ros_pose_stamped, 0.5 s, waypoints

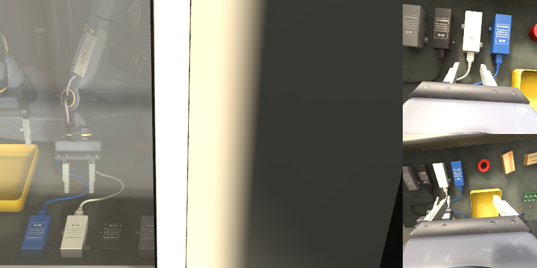R 513 -38 267, 0 0 -100, 0 -100 0, 110. L 439 111 73, 48 1 -88, 0 -100 -1, 50. Camera 1757 357 1106, -83 3 -55, 2 100 3
right_pose: {position: {x: 0.5131, y: -0.0384, z: 0.2670}, orientation: {x: 1.000, y: 0.000, z: -0.001, w: 0.000}}
right_gripper: {position: 0.1100}
left_pose: {position: {x: 0.4390, y: 0.1108, z: 0.0731}, orientation: {x: -0.969, y: 0.001, z: -0.247, w: 0.004}}
left_gripper: {position: 0.0496}

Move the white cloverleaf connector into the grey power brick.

right_pose: {position: {x: 0.5129, y: -0.0379, z: 0.2671}, orientation: {x: 1.000, y: 0.000, z: -0.001, w: 0.000}}
left_pose: {position: {x: 0.4454, y: 0.1074, z: 0.0631}, orientation: {x: -0.966, y: -0.001, z: -0.260, w: 0.001}}
